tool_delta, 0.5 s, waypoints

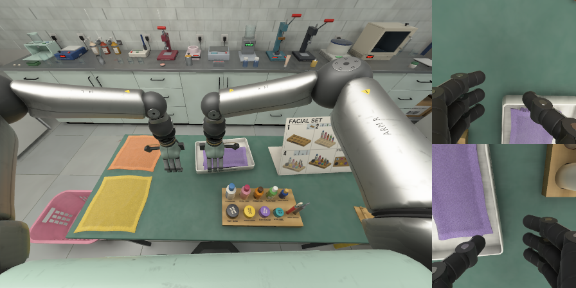R -6 553 358, 0 100 2, 6 2 -100, 45, tips 0 -32 145, 23 31 147, 0 30 147, -23 31 147. L -178 553 354, 0 100 2, -6 -2 100, 45, tips 0 32 145, 23 -31 147, 0 -31 147, -23 -31 147. Base. Camera 690, 0 77 64, 100 0 0

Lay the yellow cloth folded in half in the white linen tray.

R427613527496500506501t500500500i500500500m500500500r500500500 L572390527504500505501t500500500i500500500m500500500r500500500 B500500500
